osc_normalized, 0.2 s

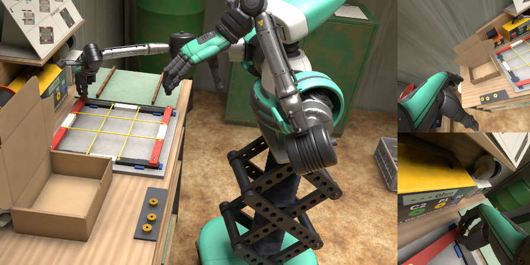R 700 -279 921, 1 0 -100, 30 -95 0, 16, tips 14 30 124, 24 62 125, 6 61 125, -10 42 57, -22 41 52. L 412 323 1268, 0 0 -100, -100 0 0, 96, tips 15 12 123, 21 -106 124, 4 -106 125, -13 -107 122, -28 -104 102. Base. Camera 589 1151 1701, -20 -81 -55, -98 18 9

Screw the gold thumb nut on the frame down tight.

[-0.003, -0.001, 0.002, 0.001, 0.001, -0.157, 0.97, 0.004, -0.006, 0.001, 0.000, 0.000, 0.000, 0.000, 0.006, 0.001, 0.000, 0.000, 0.000, 0.000, 0.000, 0.000, 0.000, 0.000, 0.000, 0.000, 0.000, 0.000, -1.00, 0.000, 0.000, 0.000, 0.000, 0.000, 0.000, 0.000, 0.000, 0.000, 0.000, 0.000, 0.000, 0.000, 0.000, 0.000, 0.000, 0.000, 0.000]
